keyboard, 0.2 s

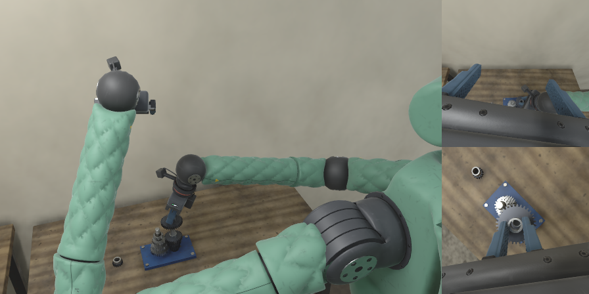R -176 878 1033, -35 93 10, 26 -1 97, 24. L -247 470 971, -14 59 80, 99 8 11, 110. Camera 1852, -1 52 86, 100 2 0

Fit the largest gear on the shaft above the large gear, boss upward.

R> f6 x12
